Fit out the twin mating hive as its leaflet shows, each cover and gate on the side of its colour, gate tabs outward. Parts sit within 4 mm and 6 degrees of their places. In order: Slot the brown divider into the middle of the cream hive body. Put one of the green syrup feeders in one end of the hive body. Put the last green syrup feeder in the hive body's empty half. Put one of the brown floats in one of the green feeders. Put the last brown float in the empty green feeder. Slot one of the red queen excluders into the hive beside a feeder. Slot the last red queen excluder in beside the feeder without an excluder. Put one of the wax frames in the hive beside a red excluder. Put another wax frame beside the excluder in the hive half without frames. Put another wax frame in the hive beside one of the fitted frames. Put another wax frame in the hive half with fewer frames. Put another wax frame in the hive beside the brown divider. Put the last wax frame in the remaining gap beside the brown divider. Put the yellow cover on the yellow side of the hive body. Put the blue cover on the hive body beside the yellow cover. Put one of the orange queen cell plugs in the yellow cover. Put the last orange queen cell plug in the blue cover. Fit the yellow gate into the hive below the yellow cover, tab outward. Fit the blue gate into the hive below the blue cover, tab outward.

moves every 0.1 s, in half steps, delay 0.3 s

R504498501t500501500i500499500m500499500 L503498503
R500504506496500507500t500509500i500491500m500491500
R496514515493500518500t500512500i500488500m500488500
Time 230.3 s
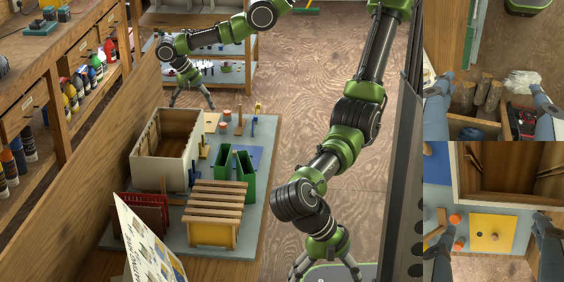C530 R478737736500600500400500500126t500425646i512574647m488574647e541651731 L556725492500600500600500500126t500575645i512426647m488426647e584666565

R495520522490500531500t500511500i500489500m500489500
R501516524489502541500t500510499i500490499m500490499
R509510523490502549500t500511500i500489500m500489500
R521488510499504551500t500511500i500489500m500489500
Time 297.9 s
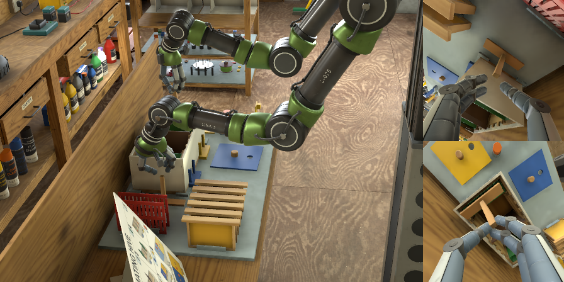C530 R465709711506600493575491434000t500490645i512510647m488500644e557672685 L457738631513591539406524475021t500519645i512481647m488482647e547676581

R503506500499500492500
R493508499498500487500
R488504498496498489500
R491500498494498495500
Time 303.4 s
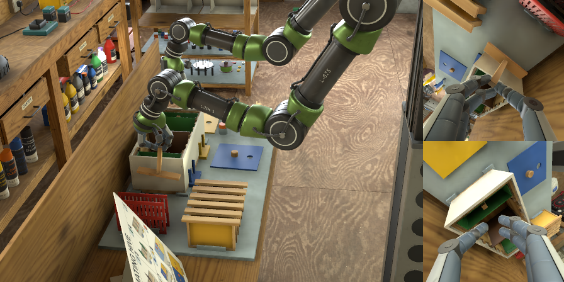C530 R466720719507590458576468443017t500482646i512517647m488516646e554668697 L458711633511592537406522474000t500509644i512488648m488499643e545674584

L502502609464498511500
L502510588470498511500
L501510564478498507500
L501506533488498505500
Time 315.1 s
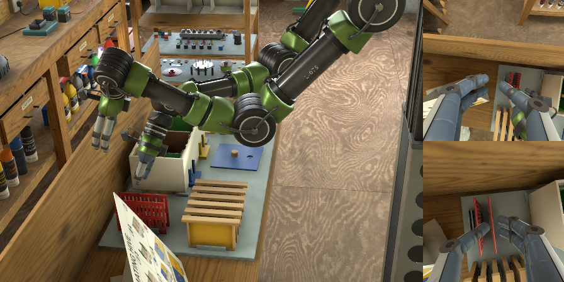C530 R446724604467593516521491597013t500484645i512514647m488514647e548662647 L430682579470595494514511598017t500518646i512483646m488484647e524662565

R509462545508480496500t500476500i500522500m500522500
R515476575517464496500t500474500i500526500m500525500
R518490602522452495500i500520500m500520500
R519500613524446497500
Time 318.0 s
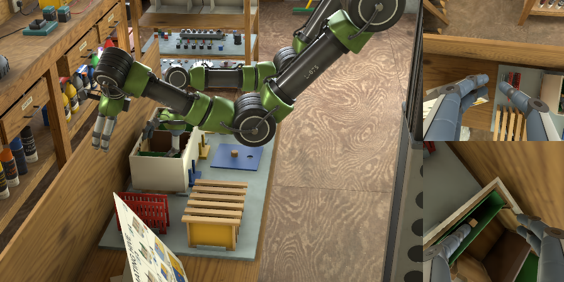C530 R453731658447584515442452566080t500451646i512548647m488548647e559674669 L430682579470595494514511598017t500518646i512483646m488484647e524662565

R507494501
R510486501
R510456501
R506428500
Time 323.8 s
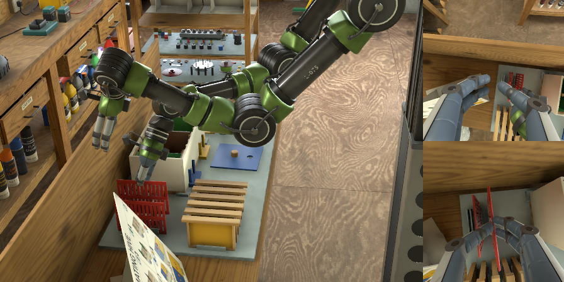C530 R447722603467593516520490597000t500492645i512507646m488508646e549663647 L430682579470595494514511598013t500516645i512486646m488486646e524662565

R521432596500500503500 L550558553496500489500
R525462619500502503500 L554574557498502487500
R529482627502502504500 L553586555498502487500
R529494630502500504500 L545598546499502489500
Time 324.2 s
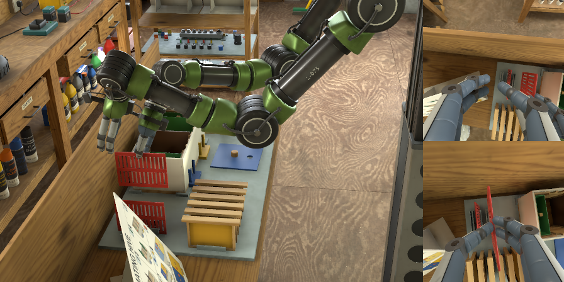C530 R448703610466593517520490597000t500492645i512507646m488508646e551666652 L434687583473596493514511598013t500516645i512486646m488486646e528665568

R528498628502500504500 L536604535499500492500
R529498627502500504500 L526606522
R529498627 L515602513500500497500
R529498627502500504500 L509584505
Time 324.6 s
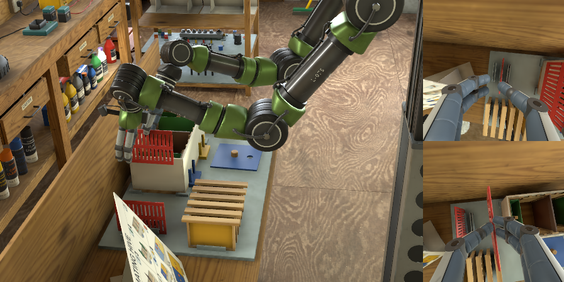C530 R453699633463592517521491597000t500492645i512507646m488508646e558673662 L443703593481598492516511598013t500516645i512486646m488486646e535670571

R528498628 L505560504
R529498627502502504500 L504532501
R529496627502502504500
R529498627 L503502500
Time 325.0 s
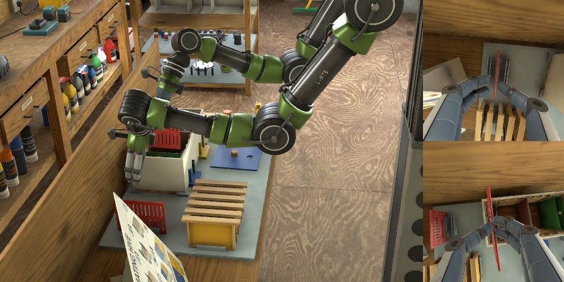C530 R457699655461591517521491597000t500492645i512507646m488508646e565677671 L445721595483598492516511598013t500516645i512486646m488486646e538672571

R529498627502500504500
R529498627502500504500
R527496625502500504500
R527498623502500504500
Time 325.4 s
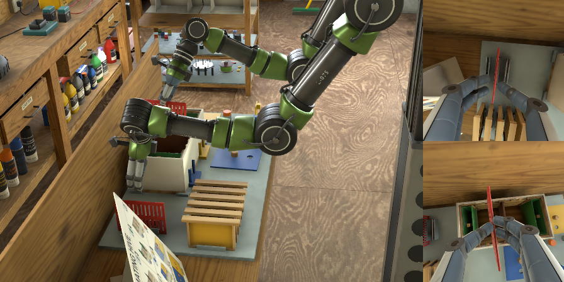C530 R462699678459590518522491597000t500492645i512507646m488508646e569679678 L445724595483598492516511598013t500516645i512486646m488486646e538672571

R526498614
R523498593
R517496570502500501500
R510498540
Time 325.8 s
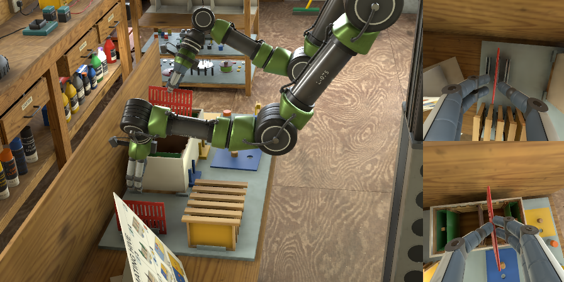C530 R466699700456588518521491597000t500492645i512507646m488508646e572679685 L445724595483598492516511598013t500516645i512486646m488486646e538672571

hold
hold
hold
hold
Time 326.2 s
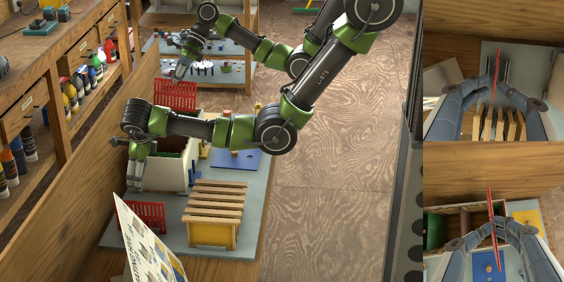C530 R468699712456588518521491597000t500492645i512507646m488508646e572679688 L445724595483598492516511598013t500516645i512486646m488486646e538672571

hold
R503498497
R501498496 L503498497
hold
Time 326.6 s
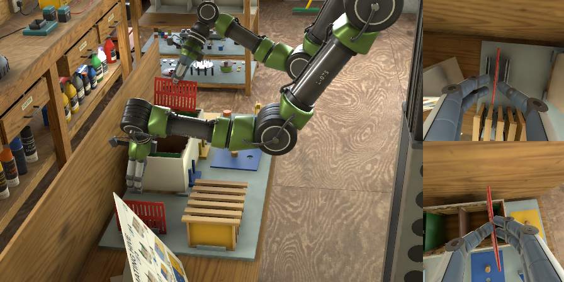C530 R468699712456588518522490597000t500492645i512507646m488508646e572679688 L445724595483598492516511598013t500516645i512486646m488486646e538672571

hold
hold
R503502497504504501500 L501514498
R501508496509506502500 L501534498
R502516494 L501554498
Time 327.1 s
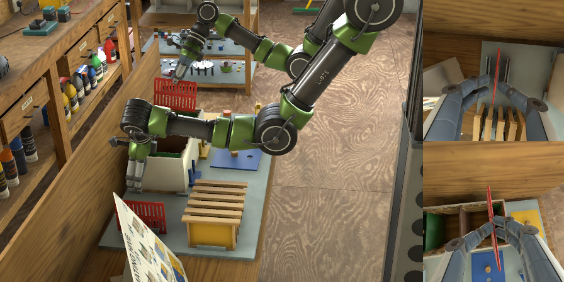C530 R468699712456588518522490597000t500492645i512507646m488508646e572679688 L445724595483598492516511598013t500516645i512486646m488486646e538672571

R503522497 L501562498
R504528498 L501556498
R503528500 L501542498
R506522500 L503522500
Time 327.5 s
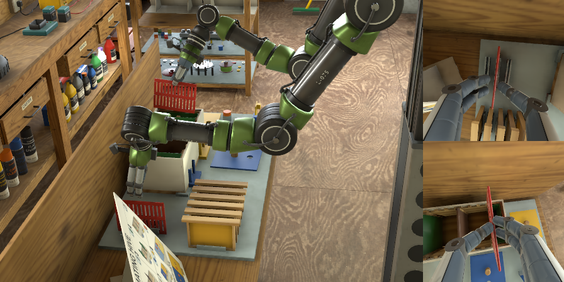C530 R468701711456587523524487596000t500492645i512507646m488508646e573680686 L445732595483598492516511598013t500516645i512486646m488486646e538672571

R507512498501500498500
R510506498500500497500 L503500500
R507502498500500494500
R501504498498500493500 L501498498500498500500
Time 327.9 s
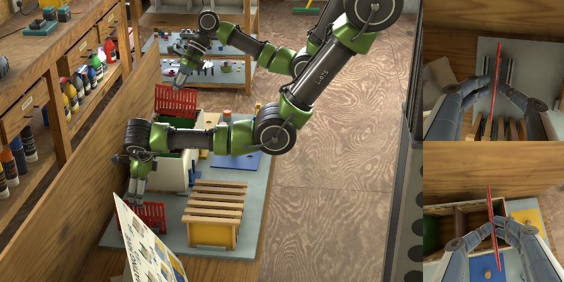C530 R468706711456587523524487596000t500492645i512507646m488508646e575680685 L445737595483598492516511598013t500516645i512486646m488486646e538672571

R494506500498500490500 L501498498
R490514502499500489500
R487520502498500487500
R489534501498500490500
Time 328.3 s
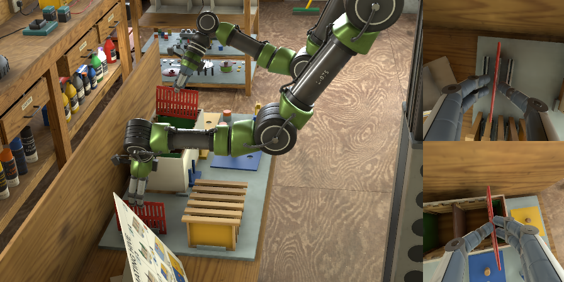C530 R469707711460589522524486596000t500492645i512507646m488508646e573680686 L445737595483598492515511598013t500516645i512486646m488486646e538672571

R489546501498500493500
R494560500
R497568500500500497500
R501570498
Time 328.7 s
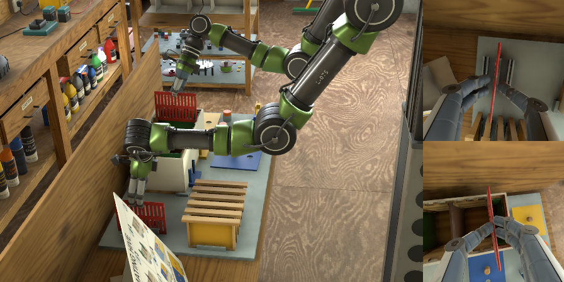C530 R466713712465591521523486596000t500492645i512507646m488508646e569678687 L445738595483598492515511598013t500516645i512486646m488486646e538672571

R503566500
R504550498
R503532500
R504522498
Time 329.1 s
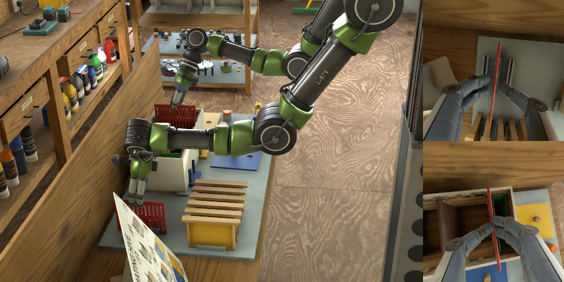C530 R466725712467592521523486596000t500492645i512507646m488508646e569678687 L445737595483598492515511598013t500516645i512486646m488486646e538672571

R503518500
R504514498
hold
R501500498
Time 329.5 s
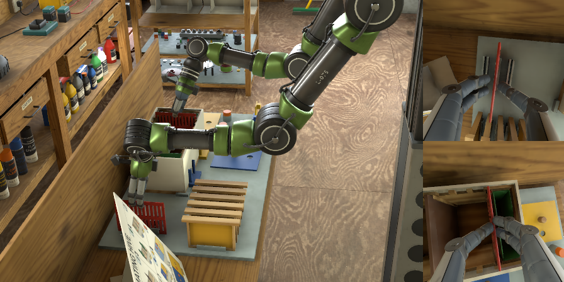C530 R466731712467592521523486596000t500492644i512507646m488508646e570678687 L445737595483598492515511598013t500516645i512486646m488486646e538672571

hold
hold
Rt500506497i500494497m500494498 Lt500496500i500504500m500504500
Rt500499500i500499500m500499500 L503500500
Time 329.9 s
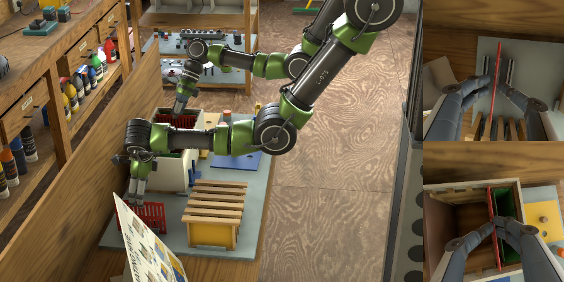C530 R466731712467592521523486596000t500492644i512507646m488508646e570678687 L445737595483598492515511598013t500516645i512486646m488486646e538672571

Rt500499500i500501500m500501500 Lt500496500i500505500m500504500
R501496498t500498500i500503500m500503500 L504500501500502500500t500496500i500505500m500504500
R501488498t500497500i500504500m500504500 Lt500496500i500505500m500504500
R503476497t500496500i500504500m500504500 Lt500496500i500505500m500504500
R508464491i500504500 Lt500501500i500500499m500505500
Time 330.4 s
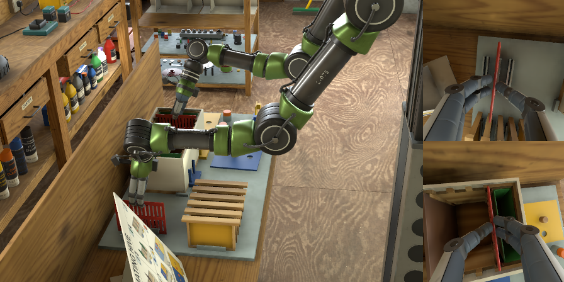C530 R466731712467592521523486596002t500490645i512509647m488510646e570678687 L445738595483598492516511598004t500511645i512491646m488490646e538672571

R518462479496498499500t500497500 L503496500t500495498i500504498m500503499
R531468461493498496500i500502500 L501482498t500489495i500508496m500507496
R542478444488498495500m500501500 L501462498t500484492i500511495m500509494
R548484434488498495500 L501436498t500486493m500510495
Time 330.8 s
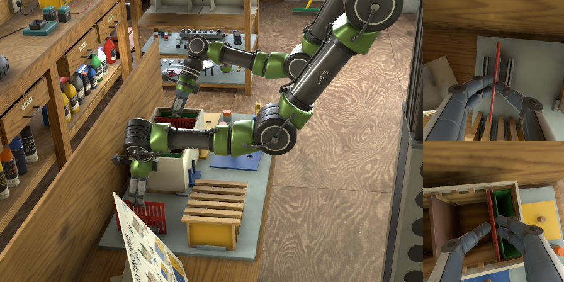C530 R467726710467592521522486597010t500486645i512513647m488513646e571679686 L445738595483598492516511598001t500511646i512492646m488493647e538672571

R551486428487496494500t500499501 L503416503i500511495
R552486426488496492500 L507402522502500501500
R551486428488496492500 L514398549
R552488429488496492500 L521412581502500504500
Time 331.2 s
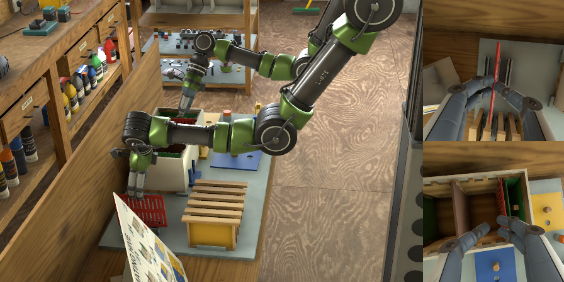C530 R474723699469594514520492598012t500485645i512514647m488514646e577682683 L445728595483598492516511598000t500508644i512493646m488492646e538673571

R552490429485496493500 L527430604500500506500
R552488429485498493500 L530444620500500506500
R552488429485498493500 L531448624502500507500
R554488427485496493500 L530448625502500507500
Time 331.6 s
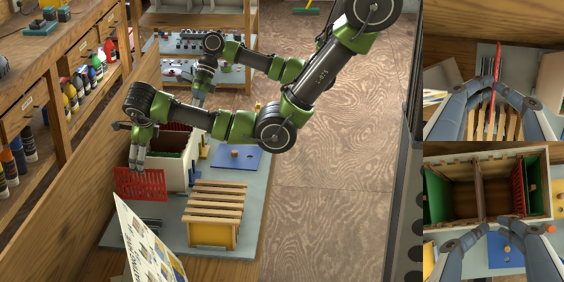C530 R484721686473596506518499598013t500484646i512514647m488514646e584684679 L448713607480598493516511598000t500508644i512493646m488492646e539673575

R552488426488496492500 L531450624502500507500
R551486428488496492500 L531448624502500507500
R550488429488498492500 L531450624502500507500
R547490435487498494500 L531454621504500508500
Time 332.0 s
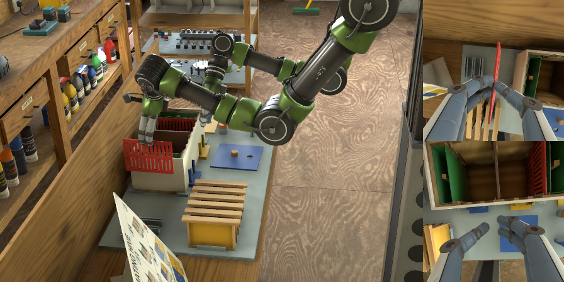C530 R493719673478597497516506598013t500484646i512514647m488514646e591685676 L452704629476597493515511598000t500508644i512493646m488492646e540671584

R541492443488498495500 L529464614
R532492456491498495500 L523492585503500505500
R523494467 L513516550
R514496480497498497500 L507526519
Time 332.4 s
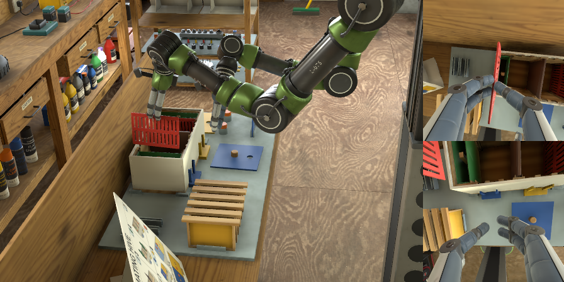C530 R501718662482598490515512598013t500484646i512514647m488514646e598686674 L457696651472596494515510598000t500508644i512493646m488492646e540668594

hold
R504498495
hold
hold
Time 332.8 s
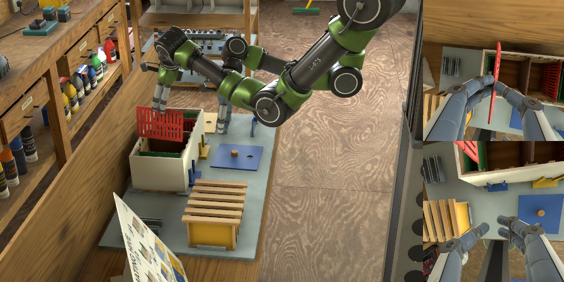C530 R504717658483598488515515598013t500484646i512514647m488514646e600686674 L459699658471596494515510598000t500508644i512493646m488492646e541668597

Ri500501500m500501501
Rt500492503i500509503m500509503
Rt500472505i500526505m500528506
Rt500456503i500544503m500540503
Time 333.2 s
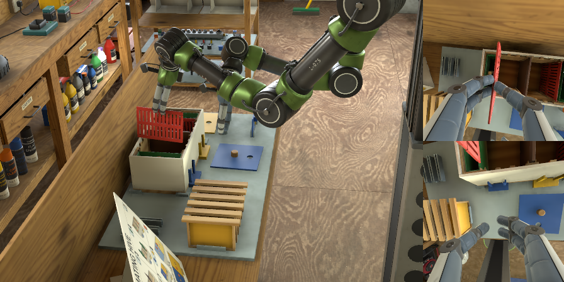C530 R504717658484598488515515598013t500484646i512514647m488514646e600686674 L459699658471596495515510598000t500508644i512493646m488492646e541668596

Rt500454498i500546499m500549497
Ri500535495m500536495
Rt500481495i500520495m500521495
hold
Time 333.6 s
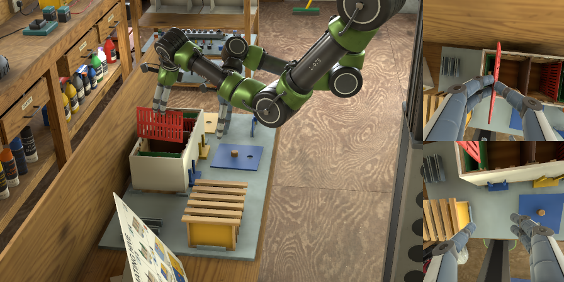C530 R504717658484598488515515598093t500444651i512554652m488553651e600686674 L459699658471596495515510598000t500508644i512493646m488492646e541668596

hold
L501504498496500502500
L501510498492498504500
L503518500
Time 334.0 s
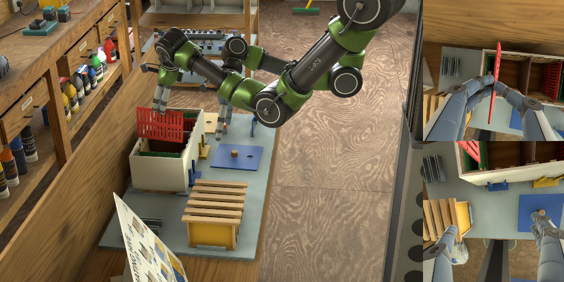C530 R504717658484598488515515598126t500426646i512573647m488573647e600686674 L459699658471596495515510598000t500508644i512493646m488492646e541668596

L503522500
L503528497
L503528497
L505522497498500499500
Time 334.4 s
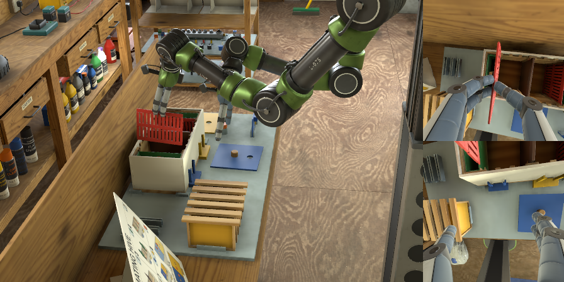C530 R504717658484598488515515598126t500425646i512574647m488574647e600686674 L459702658470595491514514598000t500508644i512493646m488492646e541668597

L507512498500500497500
L507506498500500497500
L507502498500500494500m500511495
L503504497498500493500
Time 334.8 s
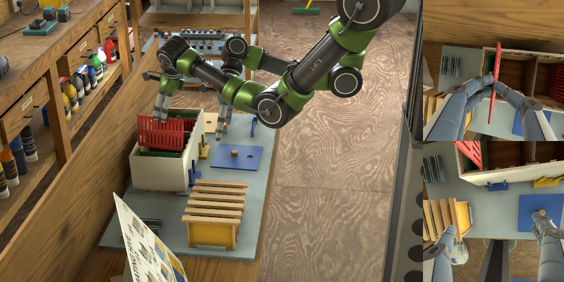C530 R504717657484598488515515598126t500425646i512574647m488574647e600686674 L459706658471595490514514598000t500508644i512493646m488492646e542669597

L496506499498500490500
L490514499499500489500
L489522501498500487500
L489534501499500489500
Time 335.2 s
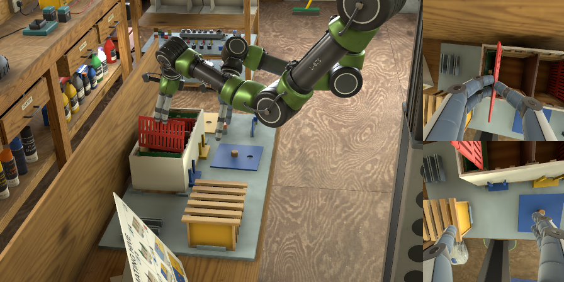C530 R504717658484598488515515598126t500425646i512574647m488574647e600686674 L459707658474596490514514598000t500508644i512493646m488492646e541667597

L492548501499500492500
L494560500
L498568499
L501570498500500500500
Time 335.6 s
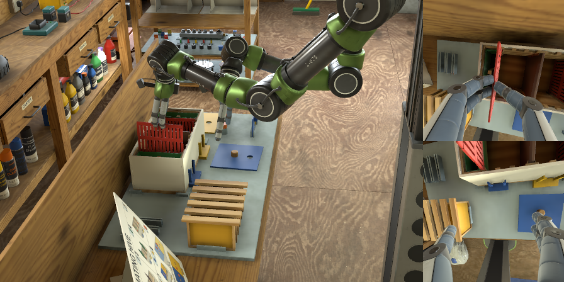C530 R504717658484598488515515598126t500425646i512574647m488574647e600686674 L457713658481598489515514598000t500508644i512493646m488492646e536664599

L501564498
L501548498
L501532498
L503522500
